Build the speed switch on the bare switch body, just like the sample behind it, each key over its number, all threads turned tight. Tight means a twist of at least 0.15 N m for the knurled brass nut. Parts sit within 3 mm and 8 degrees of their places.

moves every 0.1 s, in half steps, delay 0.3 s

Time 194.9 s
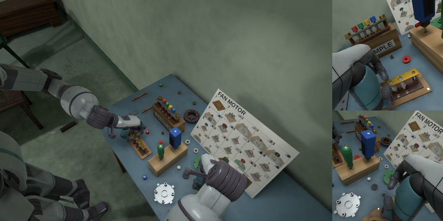C552 R527699326470595490533520592008t524538633i526578636m509554592e464689235 L459733393509599489420500439004t524460633i527427635m509444579e343694457

L500506500
L500506500
L500506500
L500506500
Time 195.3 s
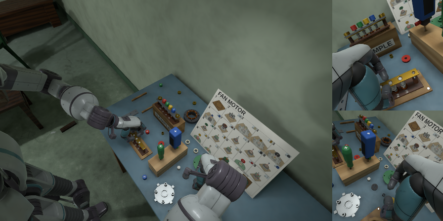C552 R527699326470595490533520592008t524538633i526578636m509554592e464689235 L459734393509599489420500439004t524460633i527427635m509444579e343695456

L500506500
hold
hold
hold
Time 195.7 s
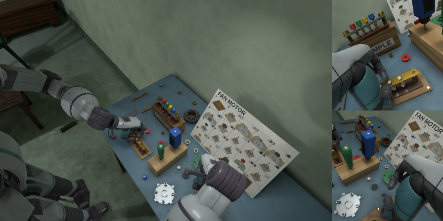C552 R527699326470595490533520592008t524538633i526578636m509554592e464689235 L459736393509599489420500440004t524460633i527427635m509444579e342695456

hold
L497500500
L497504500
L500508500
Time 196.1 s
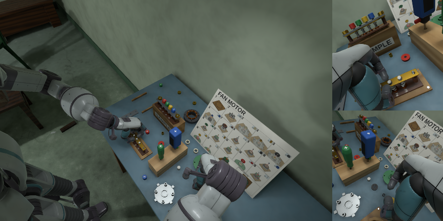C552 R527699326470595490533520592008t524538633i526578636m509554592e464689235 L459736393509599489420500439004t524460633i527427635m509444579e342695456

L500510500
L500508500e503498502
L500508500e502498504
L500510500e502500501
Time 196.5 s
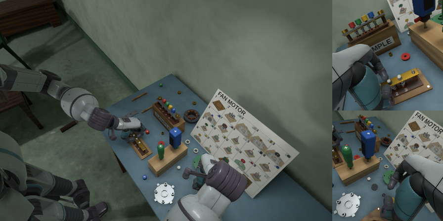C552 R527699326470595490533520592008t524538633i526578636m509554592e464689235 L459737393509599489420500439004t524460633i527427635m509444579e342695456

L500510500e498500499
L500508500
L500508500
L500510500
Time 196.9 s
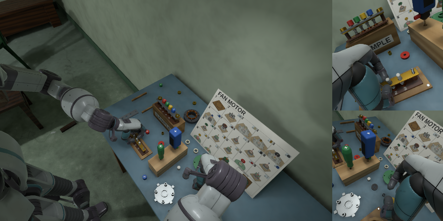C552 R527699326470595490533520592008t524538633i526578636m509554592e464689235 L459740393509599489420500439004t524460633i527427635m509444579e342695456

R500500500 L500500500
hold
L500498500
hold
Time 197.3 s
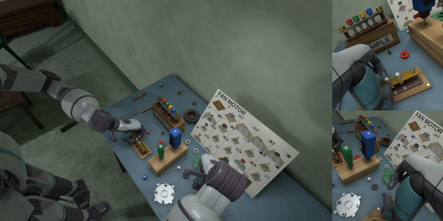C552 R527699326470595490533520592008t524538633i526578636m509554592e464689235 L459740393509599489420500439004t524460633i527427635m509444579e342695456

hold
hold
Lt501494497i501506498
Lt500498499i500502499
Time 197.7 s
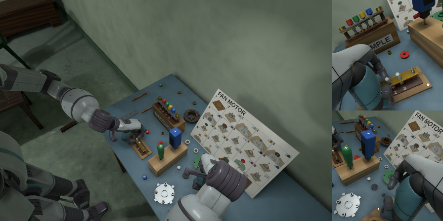C552 R527699326470595490533520592008t524538633i526578636m509554592e464689235 L459740393509599488420500439004t524460633i527427635m509444579e342695456

Lt500501500i500499500
hold
Lt500502500i500498500
Lt500503500i499496500m500501503
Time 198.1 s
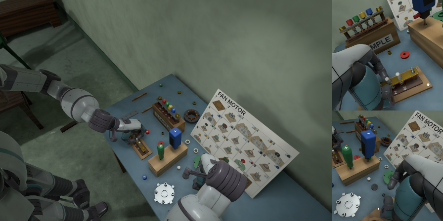C552 R527699326470595490533520592008t524538633i526578636m509554592e464689235 L459740393509599489420500439004t524460633i527427636m509444579e342695456

Lt500505500i499493500m500500507
Lt500508501i499490500m500500507
Lt500509500i499490500m500500508
Lt500506500m500501506
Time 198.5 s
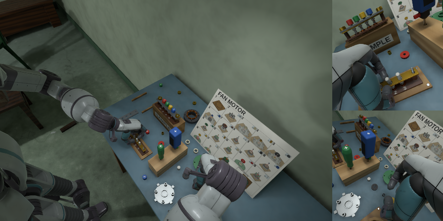C552 R527699326470595490533520592008t524538633i526578636m509554592e464689235 L459740393509599489420500439007t524462633i526424635m509445581e342695456

Lm500501505
Lm500501505
Lm500499504
L498498503499504502500m500499505
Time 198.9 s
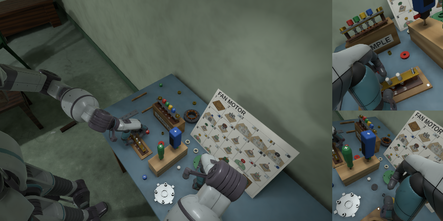C552 R527699326470595490533520592008t524538633i526578636m509554592e464689235 L459739393509599489420500439021t524471633i525414635m509446589e342695456

L496490509500508500500m499499505
L493480517502516501500m499499505
L489470522503524500500
L486466530503532500500m500500499
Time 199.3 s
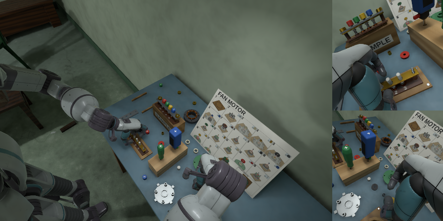C552 R527699325470595490533520592008t524538633i526578636m509554592e464689235 L459739393508599488419500441022t524471634i525413635m509446592e342695456

L483472534503538500500m500501497
R500500500 L482478536503542500500e466426562
L482486536503542500500e464424558
L482490536503540500500
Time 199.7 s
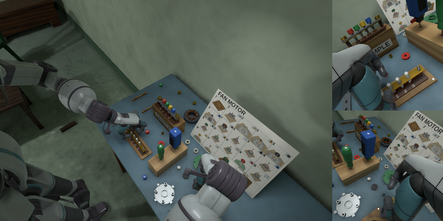C552 R527699326470595490533520592008t524538633i526578636m509554592e464689235 L456733398507599490410501456022t524471634i525413635m508445595e338688464

L482494536502540501500
L482498536502542501500
L480500538500542500500
L480502538501540498500
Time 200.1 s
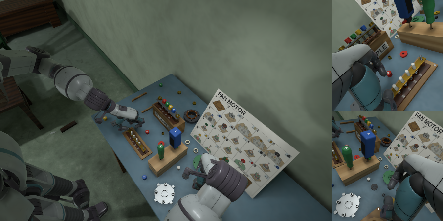C552 R527699326470595490533520592008t524538633i526578636m509554592e464689235 L452730405504600492401503483022t524471634i525413635m508446593e332673475

L480504538503540500500
L482508536503542500500
L483508537502542501500
L483510537502540501500
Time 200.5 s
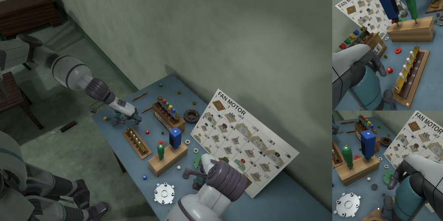C552 R527699326470595490533520592008t524538633i526578636m509554592e464689235 L449731413503600493401503512022t524471634i525413635m508446593e326661482

L482510536502540501500
L482514536502540501500
L482514536504540501500
L480518538504542501500
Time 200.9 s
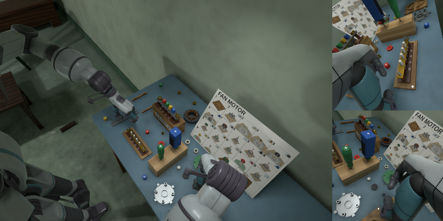C552 R527699326470595490533520592008t524538633i526578636m509554592e464689235 L445732420501600495408503540022t524471634i525413635m508446593e324650487

L480520535503542502500
L482528536502540501500
L481534533502538501500e515498503
L486536527502532501500
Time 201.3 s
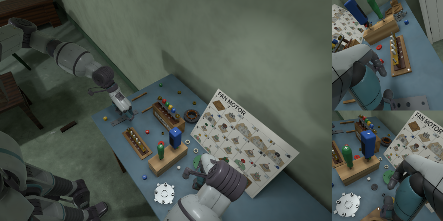C552 R527699326470595490533520592008t524538633i526578636m509554592e464689235 L441735427501600498423502564022t524471634i525413635m508446593e324643489

L490530520503524502500
L496518509502512501500
L497508505
L498502499
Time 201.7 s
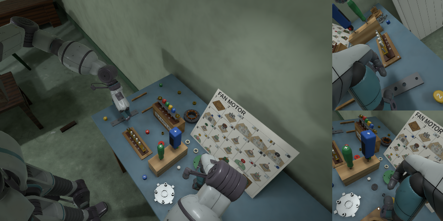C552 R527699326470595490532520592008t524538633i526578636m509554592e464689235 L438742433500600499441501581022t524471634i525413635m508446593e326643490

hold
hold
L500502500
L500506500
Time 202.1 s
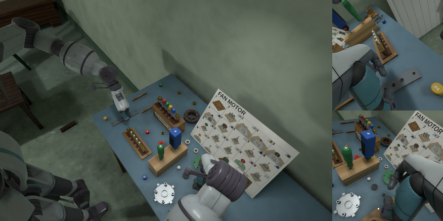C552 R527699326470595490533520592008t524538633i526578636m509554592e465689235 L437743434500600500444500583022t524471634i525413635m508446593e327644490

L500510500
L500512500
L500510500
L500510500
L500510500
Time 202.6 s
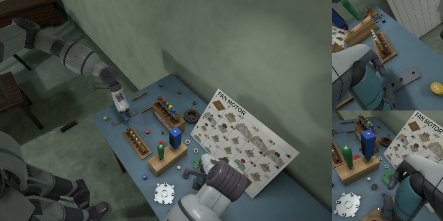C552 R527699326470595490533520592008t524538633i526578636m509554592e465689235 L437745434500600500444500583022t524471634i525413635m508446593e328644489

L500512500
L500510500
L500510500
L500510500
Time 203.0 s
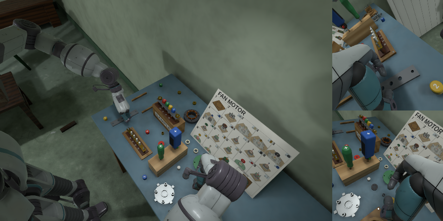C552 R527699326470595490533520592008t524538633i526578636m509554592e465689235 L437747434500600500444500583022t524471634i525413635m508446593e328645489

L500512500
L500510500
L500500500
hold
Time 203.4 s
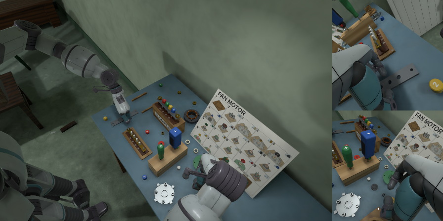C552 R527699326470595490533520592008t524538633i526578636m509554592e465689235 L437749434500600500444500583022t524471634i525413635m508446593e328646489

hold
hold
hold
hold
Lt500499500
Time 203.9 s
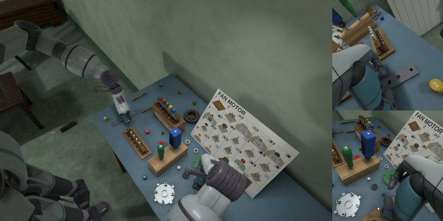C552 R527699326470595490533520592008t524538633i526578636m509554592e464689235 L437749434500600500444500583021t524471634i525413635m508446593e329647489

Lt500496500i500504500
Lt500495500i500505500
hold
Lt500497500i500505500
Li500505500
Li501505500
Lt500501499i500501499
